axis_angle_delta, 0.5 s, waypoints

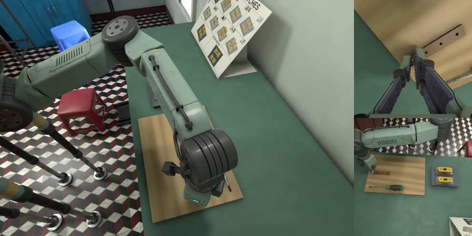R 706 -248 45, 0 0 -100, 45 89 0, 6. Camera 651 -358 552, 5 58 -81, 99 -11 -2

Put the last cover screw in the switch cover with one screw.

position: -1.2 5.9 4.6; gripper: 0.0
